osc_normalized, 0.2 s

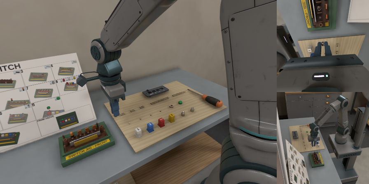R 439 155 945, 0 0 -100, 100 0 0, 11. Camera 14 280 1270, 77 -41 -49, -49 -87 -4

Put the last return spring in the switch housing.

[-0.003, 0.273, -0.018, 0.000, 0.000, 0.000, 1.00]
